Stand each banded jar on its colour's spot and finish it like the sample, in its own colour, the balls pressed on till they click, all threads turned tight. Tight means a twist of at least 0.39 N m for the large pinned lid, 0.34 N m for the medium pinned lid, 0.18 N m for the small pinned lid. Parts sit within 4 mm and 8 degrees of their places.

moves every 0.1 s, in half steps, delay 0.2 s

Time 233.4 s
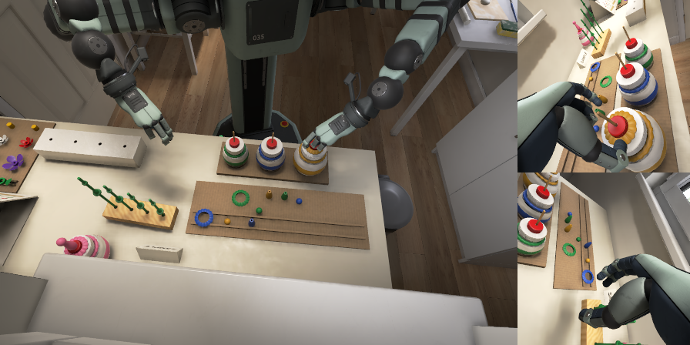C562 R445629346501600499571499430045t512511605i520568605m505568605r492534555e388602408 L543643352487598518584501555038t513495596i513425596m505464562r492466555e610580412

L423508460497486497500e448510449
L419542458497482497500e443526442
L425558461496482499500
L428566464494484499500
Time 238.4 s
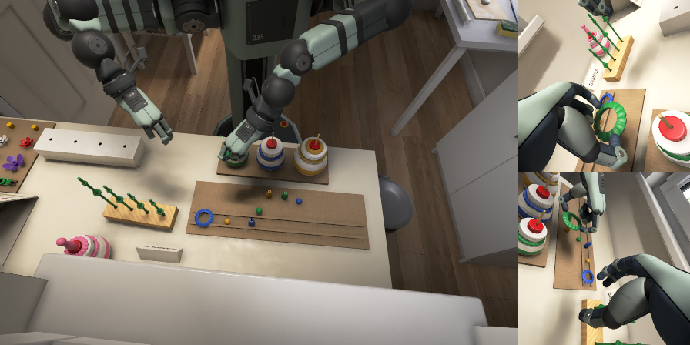C562 R445629346501600499571499430045t512511605i520568605m505568605r492534555e388602408 L490644344490599508572502570029t513489591i513432592m505462553r492464547e571578392

L499556534502502500500e505532485
L499566514
L499552504
L501528504
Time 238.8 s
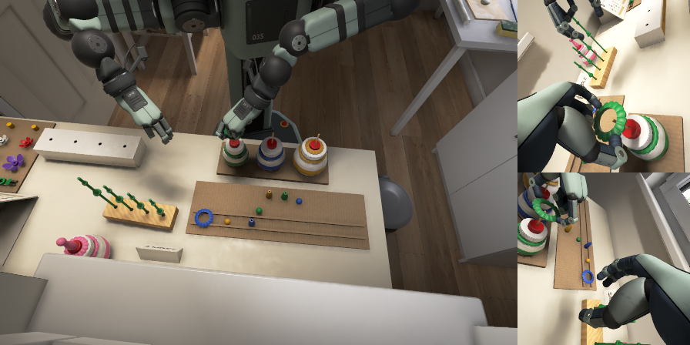C562 R445629346501600498571498430045t512511605i520568605m505568605r492534555e388602408 L488646358491599509575501566029t513489591i513432592m505462553r492464547e574577393

hold
hold
hold
hold
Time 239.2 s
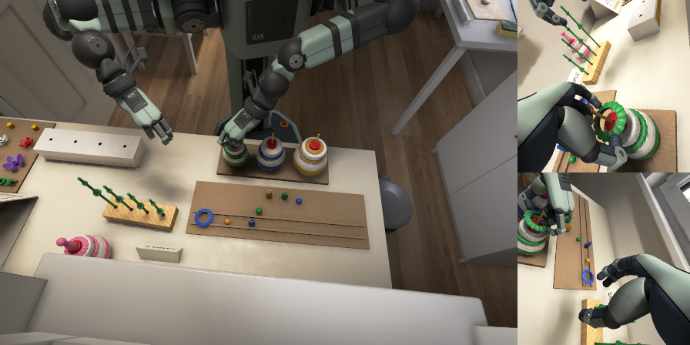C562 R445629346501600498571499430045t512511605i520568605m505568605r492534555e388602408 L488653358491599509575501566029t513489591i513432592m505462553r492464547e573581391

hold
hold
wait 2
L500508500498500500500
L500520500496502499500
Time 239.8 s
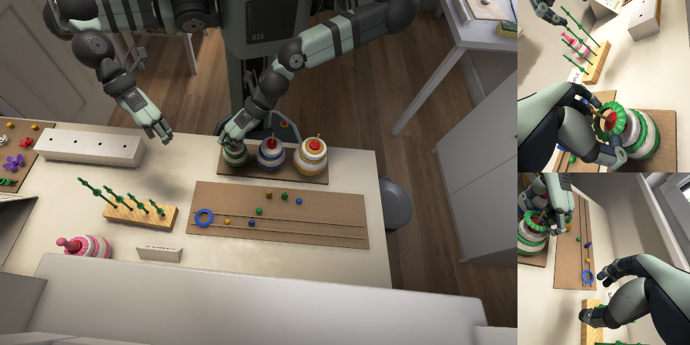C562 R445629346501600498571499430045t512511605i520568605m505568605r492534555e388602408 L488653358491599509575501566029t513489591i513432592m505462553r492464547e574581391

L500522502496502499500
L502516502t500495499i501506499
Lt500498500i500502500
L502500502500500498500t500501500i500499500
